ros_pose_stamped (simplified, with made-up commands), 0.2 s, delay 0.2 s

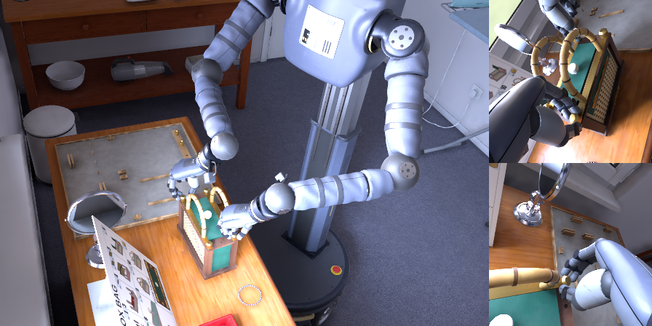R 554 -74 147, 0 0 -100, 57 -82 0, 11, tips 15 33 124, 24 60 125, 6 58 125, -10 41 57, -22 41 51. L 549 125 147, 0 0 -100, -42 91 0, 10, tips 15 -33 124, 24 -59 126, 6 -58 125, -10 -41 57, -22 -42 51. Base. Camera 1247 684 1202, -58 -46 -67, -68 73 9
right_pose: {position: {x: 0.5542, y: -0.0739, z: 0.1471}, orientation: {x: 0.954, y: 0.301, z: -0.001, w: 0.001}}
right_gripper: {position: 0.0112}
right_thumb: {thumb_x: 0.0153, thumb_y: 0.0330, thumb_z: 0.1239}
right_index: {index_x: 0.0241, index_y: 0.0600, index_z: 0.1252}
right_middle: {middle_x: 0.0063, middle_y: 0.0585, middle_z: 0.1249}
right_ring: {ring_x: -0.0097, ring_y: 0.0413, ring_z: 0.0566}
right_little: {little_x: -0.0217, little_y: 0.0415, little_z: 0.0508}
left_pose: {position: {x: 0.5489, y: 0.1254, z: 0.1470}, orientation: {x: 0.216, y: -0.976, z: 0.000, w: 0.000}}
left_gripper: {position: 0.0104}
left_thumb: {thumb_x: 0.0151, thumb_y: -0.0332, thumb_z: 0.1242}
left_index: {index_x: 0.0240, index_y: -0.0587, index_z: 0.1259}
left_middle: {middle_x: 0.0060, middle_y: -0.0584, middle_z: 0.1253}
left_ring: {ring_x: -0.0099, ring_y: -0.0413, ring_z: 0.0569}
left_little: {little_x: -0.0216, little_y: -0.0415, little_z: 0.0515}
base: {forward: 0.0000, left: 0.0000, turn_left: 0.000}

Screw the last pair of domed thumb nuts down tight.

right_pose: {position: {x: 0.5550, y: -0.0746, z: 0.1471}, orientation: {x: 0.810, y: 0.587, z: -0.001, w: 0.001}}
right_gripper: {position: 0.0176}
right_thumb: {thumb_x: 0.0153, thumb_y: 0.0305, thumb_z: 0.1239}
right_index: {index_x: 0.0241, index_y: 0.0625, index_z: 0.1251}
right_middle: {middle_x: 0.0063, middle_y: 0.0622, middle_z: 0.1249}
right_ring: {ring_x: -0.0104, ring_y: 0.0415, ring_z: 0.0566}
right_little: {little_x: -0.0217, little_y: 0.0415, little_z: 0.0518}
left_pose: {position: {x: 0.5479, y: 0.1249, z: 0.1469}, orientation: {x: 0.478, y: -0.878, z: 0.000, w: 0.002}}
left_gripper: {position: 0.0202}
left_thumb: {thumb_x: 0.0150, thumb_y: -0.0288, thumb_z: 0.1243}
left_index: {index_x: 0.0242, index_y: -0.0639, index_z: 0.1259}
left_middle: {middle_x: 0.0060, middle_y: -0.0636, middle_z: 0.1254}
left_ring: {ring_x: -0.0104, ring_y: -0.0408, ring_z: 0.0576}
left_little: {little_x: -0.0209, little_y: -0.0413, little_z: 0.0515}
base: {forward: 0.0000, left: 0.0000, turn_left: -0.001}
